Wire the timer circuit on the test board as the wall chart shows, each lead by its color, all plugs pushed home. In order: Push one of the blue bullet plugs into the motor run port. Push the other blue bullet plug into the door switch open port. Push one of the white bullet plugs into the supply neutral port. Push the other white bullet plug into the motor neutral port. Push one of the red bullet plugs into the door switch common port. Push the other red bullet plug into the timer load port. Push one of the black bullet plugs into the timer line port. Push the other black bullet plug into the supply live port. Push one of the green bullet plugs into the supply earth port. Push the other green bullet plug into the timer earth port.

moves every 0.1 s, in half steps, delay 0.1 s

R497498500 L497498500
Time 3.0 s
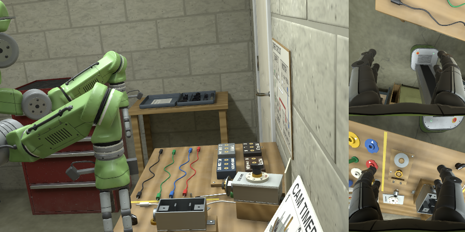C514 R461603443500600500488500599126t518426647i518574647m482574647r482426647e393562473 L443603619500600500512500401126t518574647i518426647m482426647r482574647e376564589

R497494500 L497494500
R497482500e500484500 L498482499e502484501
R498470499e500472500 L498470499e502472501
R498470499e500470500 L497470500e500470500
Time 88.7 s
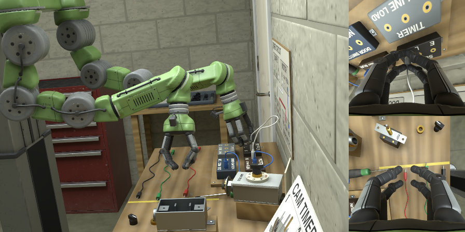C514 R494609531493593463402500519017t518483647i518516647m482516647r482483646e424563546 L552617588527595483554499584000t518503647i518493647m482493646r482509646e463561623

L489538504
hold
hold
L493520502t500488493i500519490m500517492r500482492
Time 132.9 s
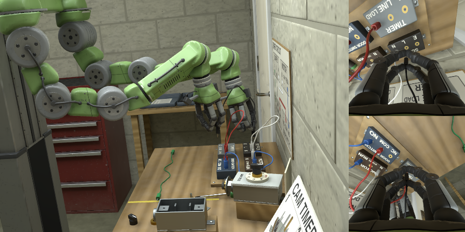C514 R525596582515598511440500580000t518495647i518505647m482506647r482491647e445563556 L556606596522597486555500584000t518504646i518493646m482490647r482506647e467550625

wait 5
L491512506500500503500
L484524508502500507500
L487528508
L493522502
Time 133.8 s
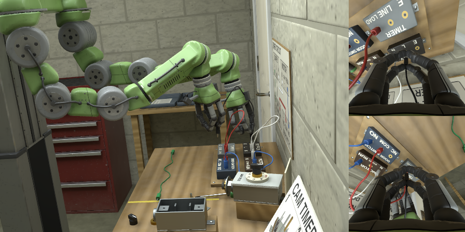C514 R525596582515598511440500580000t518495647i518505647m482506647r482491647e445563556 L554609597519597487555500584000t518504646i518493646m482490647r482506647e467551625

L496518502
L496512499
L496510499
L496512499
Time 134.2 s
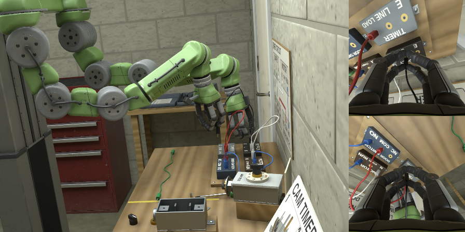C514 R525596582515598511440500580000t518495647i518505647m482506647r482491647e445563556 L554613597519597487555500584000t518504646i518493646m482490647r482506647e467552625

L497514500
L494516501
R498500499 L494514501
hold
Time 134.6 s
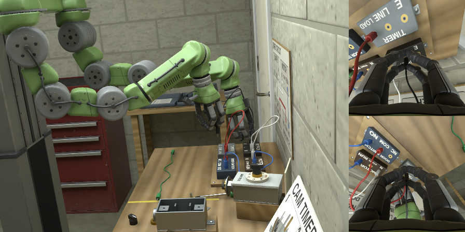C514 R525596582515598511440500580000t518495647i518505647m482506647r482491647e445563556 L554615597520597487554500584000t518504646i518493646m482490647r482506646e467553625

hold
hold
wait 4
L494518501
L493528502
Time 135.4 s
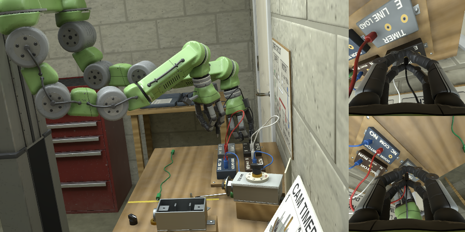C514 R525596582515598511440500580000t518495647i518505647m482506647r482491647e445563556 L554615597520597487554500584000t518504646i518493646m482490647r482506646e467554625

L490536503
L490536503502500504500
L490538503
Le501522498
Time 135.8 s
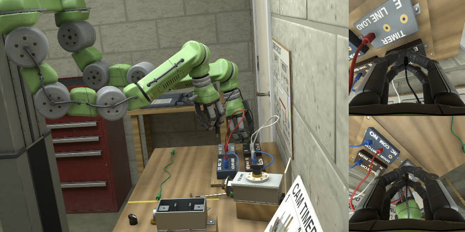C514 R524596582516598511440500580000t518495647i518505647m482506647r482491647e445563556 L554616597522597486554500584000t518504646i518493646m482490646r482506646e466555625

hold
Re500498500 Lm500521491e502518497
hold
hold
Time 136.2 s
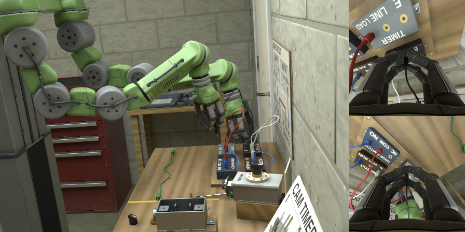C514 R524596582515598511440500580000t518495647i518505647m482506647r482491647e446563556 L554617597522597486554500584000t518504646i518493646m482490646r482506646e466557626

hold
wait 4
L493520500t500487493r500480491
L496506499t500493495i500513493m500515494r500487494
L498502499t500504499i500501498m500503499r500500499
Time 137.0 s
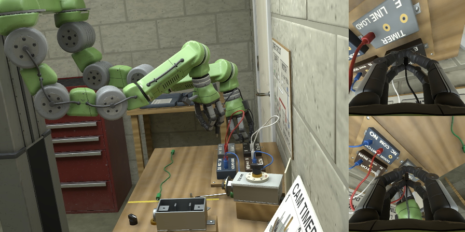C514 R525596582515598511440500580000t518495647i518505647m482506647r482491647e446563556 L554616597521597486554500584000t518504646i518493646m482490646r482506646e467556625

L497498500t500511500i500492500m500495500r500509500
L496490499t500511501i500490501m500494501r500511501
L494478501502502501500m500493501r500511501
L486456509506514502500m500496501r500505501
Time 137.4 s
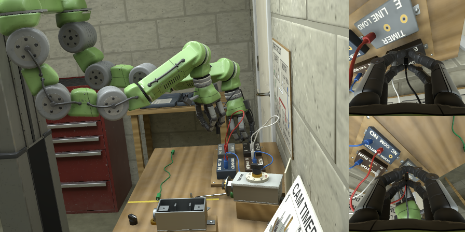C514 R525596581515598511440500580000t518495647i518505647m482506647r482491647e445563556 L554615597519597487555500584011t518514646i518487646m482486646r482514646e467555625

L473440520509526504500m500499500r500501500
L463438527512534507500
L453446530512536507500
L439466535512536507500
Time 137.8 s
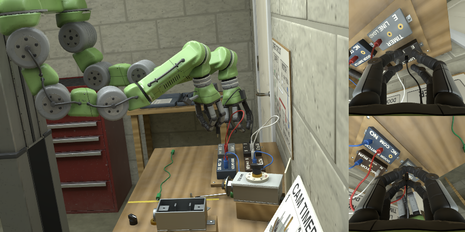C514 R525596582515598511440500580000t518495647i518505647m482506647r482491647e445563556 L549604602514599491570497572016t518516647i518484647m482483647r482517647e464552626

L429484539514536508500
L419498542514536508500
L416504543514534508500
L412510542514534508500
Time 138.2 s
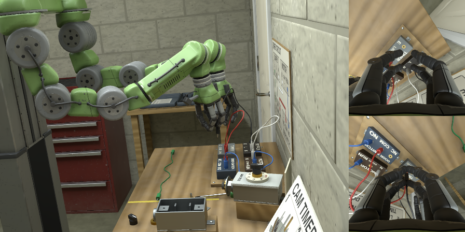C514 R525596582515598511440500580000t518495647i518505647m482506647r482491647e445563556 L534601610509600497586494551016t518516647i518484647m482483647r482517646e453555630

R500498503 L411512543514536508500
R519500529502504497500 L409516542513536510500
R534504555505510494500 L409516542513534510500
R538518563506510492500 L409518542511534508500
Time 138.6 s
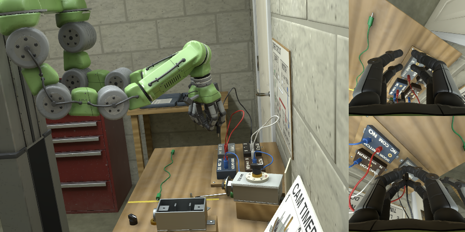C514 R528597585516598512441500581000t518495647i518505647m482506647r482491647e448562559 L515604619504600505596495528016t518516647i518484647m482483647r482517646e438560634

R535532553506510492500 L411518543512534507500
R521540535 L410516541514534508500
R510538517502504497500 L413514537514534508500
R501524506 L426512530510528507500
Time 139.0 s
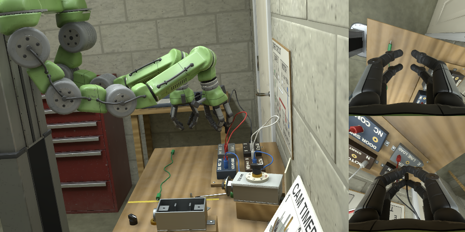C514 R534602595520597513446500584000t518495647i518505647m482506647r482491647e451563562 L500607627503599512600497507016t518516647i518484647m482483647r482517646e425564637

L443510523508520506500
L468506513505512504500
hold
hold
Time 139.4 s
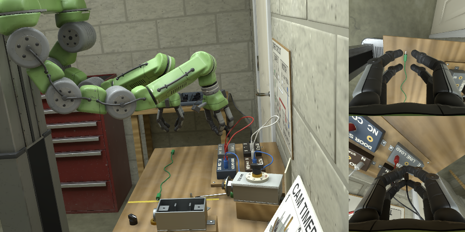C514 R534605596521597514447500585000t518495647i518505647m482506647r482491647e450564562 L488609632502599517600500490016t518516647i518484647m482483647r482517646e414566639

hold
hold
hold
hold
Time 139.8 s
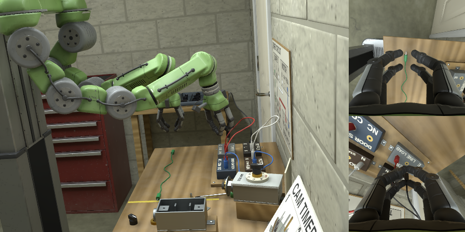C514 R534606596521597514447499585000t518495647i518505647m482506647r482491647e450564562 L488609632501599517600500490016t518516647i518484647m482483647r482517646e414566639

hold
R498500499
hold
R497500498501500498500
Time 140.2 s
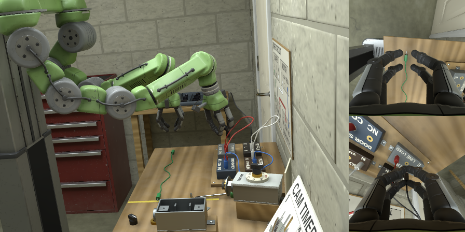C514 R534606596521597514447499585000t518495647i518505647m482506647r482491647e450564562 L488609632501599517600500490016t518516647i518484647m482483647r482517646e414566639

R489512494502500494500e497502498 Le506510499
R481526489504500491500
R483530490506500492500
R490524493
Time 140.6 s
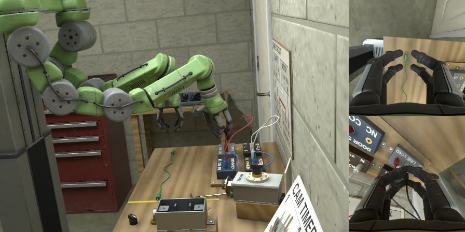C514 R532609595525596516447500585000t518495647i518505647m482506647r482491647e445568560 L488609632501599517600500490016t518516647i518484647m482483647r482517646e415567639

R497516498
R500514500
R499514502
R497512500
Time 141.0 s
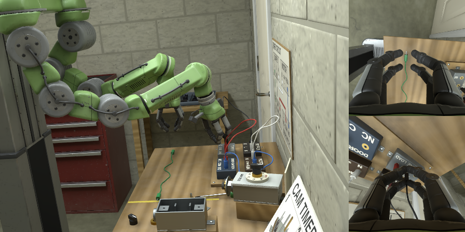C514 R532613594526595517447499585000t518495647i518505647m482506647r482491647e444570560 L488609632501599517600500490016t518516647i518484647m482483647r482517646e415567639

R495518496
R495520496
R495518496
hold
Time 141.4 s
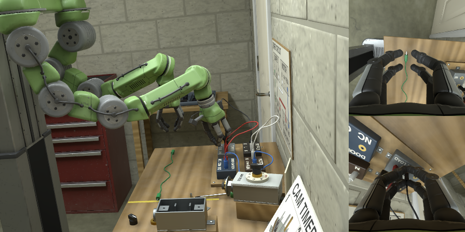C514 R532615595527595517447499585000t518495647i518505647m482507647r482491647e444571559 L488609632502599517600500490016t518516647i518484647m482483647r482517646e415567639

hold
hold
hold
hold
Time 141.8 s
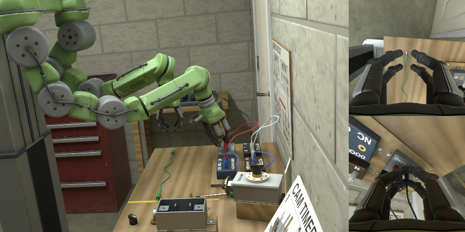C514 R532615595527595518447499585000t518495647i518505647m482507647r482491647e444571559 L488609632501599517600500490016t518516647i518484647m482483647r482517646e415567639

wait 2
R495522496
R495534496
R494542495
R492544494t500514492
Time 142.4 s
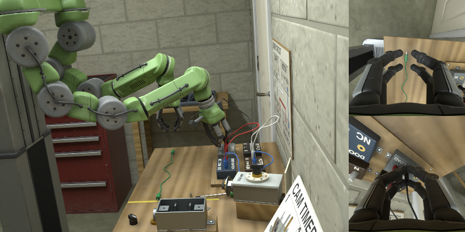C514 R532616594527594518447500584000t518495647i518505647m482507647r482491647e443572559 L488609632502599517600500490016t518516647i518484647m482483647r482517646e415567639

R494540495
R494540495
hold
Rt500514493
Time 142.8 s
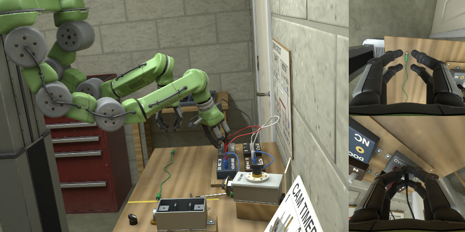C514 R532617594529594518446500584000t518495646i518505647m482507646r482491646e442572559 L487609632502599517600500490016t518516647i518484647m482483647r482517646e415567639

hold
hold
R497524498i500478488
R498508499t500510494i500483490m500484492r500517492
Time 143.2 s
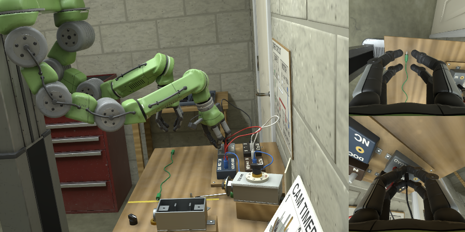C514 R532616594529594518447500585000t518495647i518505647m482507646r482491647e443572559 L487609632502599517600500490016t518516647i518484647m482483647r482517646e415567639

R498502499t500499498i500497496m500496497r500505497
R498498499t500491500i500509499m500507500r500495500
R498492499t500490500i500511500m500509500r500492500
R494480498498498503500m500510501r500491501
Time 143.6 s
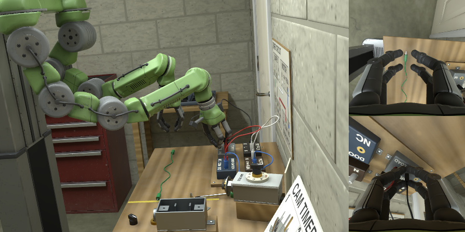C514 R532616594526595517447499585006t518488646i518510646m482511646r482489646e444571559 L488609632501599517600500490016t518516647i518484647m482483647r482517646e415567639

R484452488492488504500m500506501r500492501
R471430476487476508500m500502500
R458432459486470509500r500499500
R448450446484468511500r500501500 L497500498503500500500
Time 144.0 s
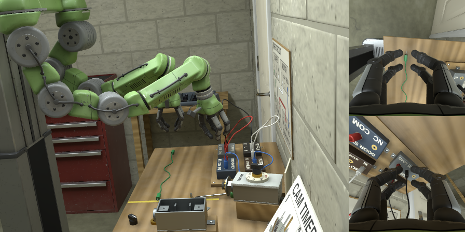C514 R527605590520597513435503576016t518484646i518516647m482517646r482481647e444566559 L488609632501599517600500490016t518516647i518484647m482483647r482517646e415567639

R440472433484470511500r500502500 L498506493516500499500
R436488425486472509500 L497510488530500497500
R435500420487476510500 L496514485535502496500
R435506420487476510500 L496514485536502495500
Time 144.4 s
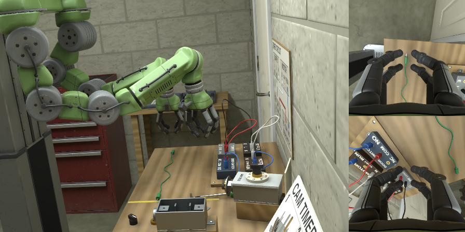C514 R514601575512599507421505561016t518484646i518516647m482516646r482483647e436565553 L488611631503594533600501490016t518516647i518484647m482483647r482517646e416568638

R437510421488476509500 L496516485536502495500
R438512422487476508500e472500484 L496516485534502495500e512498484
R438512422487478508500 L496516485534502495500
R435514422487478508500 L495516486535502496500
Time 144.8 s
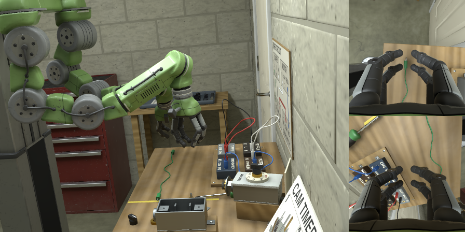C514 R501603559506600500412506547016t518484646i518516647m482516646r482483647e426567548 L488614628506583556599500489016t518516647i518484647m482483647r482517646e419569634

R435516422488478509500 L494518485536502495500
R437512424488478509500 L495518484536502495500
R437512424487478508500 L496520485535502496500
R437514424487478508500 L496522485534502495500
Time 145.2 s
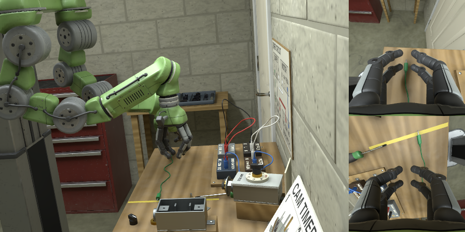C514 R488606542502600493405504532016t518484646i518516647m482516646r482483647e414566544 L487617626509564576599500488016t518516647i518484647m482483647r482517646e423569628

R437514424488478509500 L495524486534502495500
R439512428488478509500e471498496 L496526489535502496500e529492457
R451510442490482507500e462508497 L497528488535502496500
R462508457492488504500e471510499 L497528488531502495500
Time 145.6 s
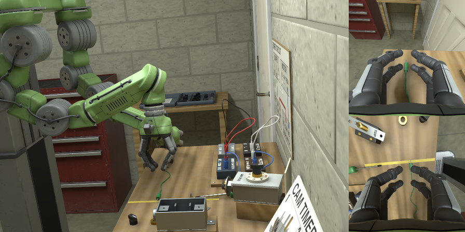C514 R477608528499599485401501517016t518484646i518516647m482516646r482483647e404567542 L487622623512542590599500486016t518516647i518484647m482483647r482517646e429569619

R478506476e483506500 L498518493520502497500
R490500493497498500500e497500500
Re502500501
R498498503
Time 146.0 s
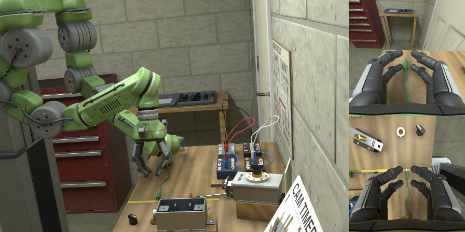C514 R474609524498599484401501514016t518484646i518516647m482516646r482483647e401568542 L487624622514534593599500486016t518516647i518484647m482483647r482517646e431570616

hold
L497500500
hold
L497506500
L495518504498502499500
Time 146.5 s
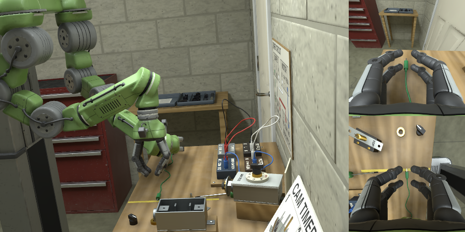C514 R474609524498599483401501514016t518484646i518516647m482516646r482483647e401568542 L487624622513534593599500486016t518516647i518484647m482483647r482517646e431570616

L494524505
L495518504
L497508500
hold
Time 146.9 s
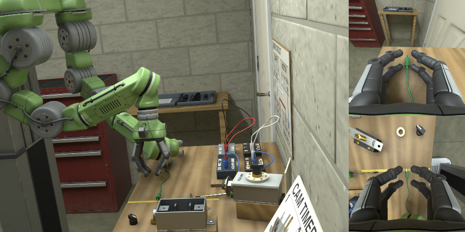C514 R474609524498599483401501514016t518484646i518516647m482516646r482483647e401568542 L486628623514534593599500485016t518516647i518484647m482483647r482517646e431573616

hold
L499504502t500497500i500503500m500503500r500498500
Lt500494500i500505500m500505500r500495500
Li500505500
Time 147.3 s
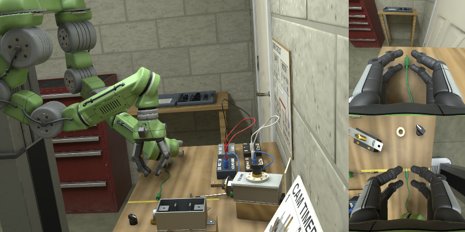C514 R474609524498599483401501514016t518484646i518516647m482516646r482483647e402568542 L486628623515534593599500485012t518514647i518486647m482483647r482515647e431573616

Lt500494500i500505500m500507499r500495500
Lt500494500i500505500m500507499r500495500
Lt500494500i500505500m500508499r500495500
Li500506500r500495500
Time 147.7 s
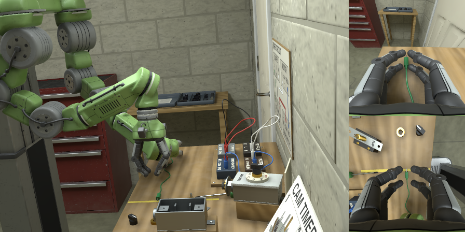C514 R474609524498599483401501515016t518484646i518516647m482516646r482483647e401568542 L486628623514534593599500485000t518506647i518491647m482484648r482510647e431572616

Lm500508499r500495500
L499502504m500509498r500496500
L500492507486498499500t500497499i500503499m500506498r500498500e489490519
L500478507470496500500t500494497i500508496m500509496r500495497
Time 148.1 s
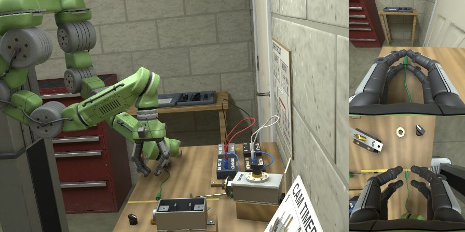C514 R474609524498599483401500514016t518484646i518516647m482516646r482483647e401567542 L486628623514537592599500485000t518506648i518493648m482488648r482507648e430572617

L500472507464496501500
L498474503463496503500t500492496i500511495m500510495r500491495
R496498502 L496478499463496503500t500490495i500514493m500513494r500487494
L497482498464496501500t500489495i500516493m500514494r500486494
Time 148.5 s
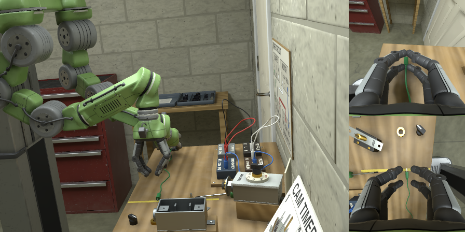C514 R474609524498599483401501515016t518484646i518516647m482516646r482483647e401567542 L486623623510561579599498488000t518505647i518493647m482489647r482507647e425569625

L498486496464494501500t500488495i500517492m500515493r500485493
R499500502497500500500 L499486494463494503500t500488494i500518491m500517492r500484492
R500506507485500504500 L496488495463496503500t500487494i500519491m500518492r500483492
R499510512472500504500 L495488496466496502500t500486493i500521489m500519491r500481490
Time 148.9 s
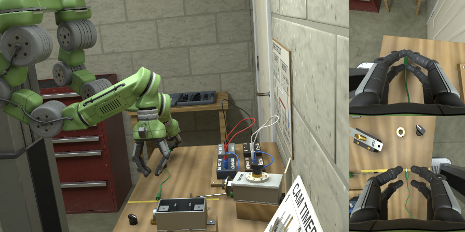C514 R474609525497598479401500515016t518484646i518516647m482516646r482483647e402567543 L486621621507580560600497493000t518504647i518494647m482490646r482506646e420567631

R500512517466500505500 L495490496466496502500i500522489m500520491r500480490
R500512517464500505500 L496490495463496503500t500485492i500522488m500521490e486504519
R501514516464500505500 L498490493463494503500e484508518
R501516516465500504500 L498490493464494501500e485508516
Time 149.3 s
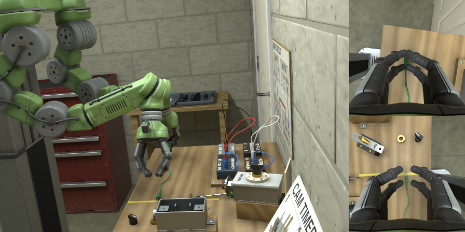C514 R474612527493589455401500515016t518484646i518516647m482516646r482483647e403568544 L485619619504593537600497497000t518504647i518494647m482490647r482506646e417567636

R501514516465500504500e508502506 L498492493464496501500e484510515
R501516516465500507500e522502514 L496494495465496504500e485510514
R501516516465500507500 L495492494465496504500
R501518516464500505500 L496492492463496503500
